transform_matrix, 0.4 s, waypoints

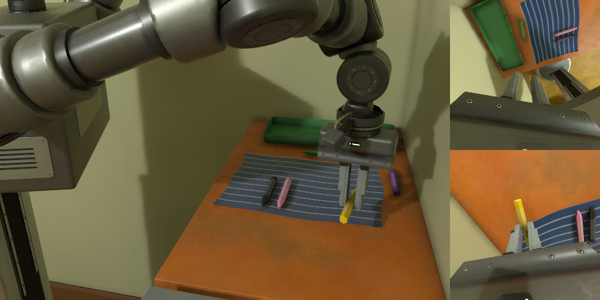R 584 -221 919, 0 -1 -100, -86 51 0, 13. L 556 121 1185, 0 0 -100, -79 -62 0, 26. Base. Camera 337 -831 1283, 6 92 -40, 100 -8 -2
right matrix: -0.514 -0.858 0.001 0.584 -0.858 0.514 -0.006 -0.221 0.005 -0.004 -1.000 0.919; gripper: 0.013
left matrix: 0.617 -0.787 -0.004 0.556 -0.787 -0.617 -0.001 0.121 -0.001 0.004 -1.000 1.185; gripper: 0.026
base: 0.000 0.000 0.000

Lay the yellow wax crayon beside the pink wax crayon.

right matrix: -0.408 -0.913 -0.006 0.556 -0.913 0.408 -0.001 -0.099 0.003 0.005 -1.000 0.914; gripper: 0.009
left matrix: 0.617 -0.787 -0.003 0.556 -0.787 -0.617 -0.001 0.121 -0.001 0.003 -1.000 1.185
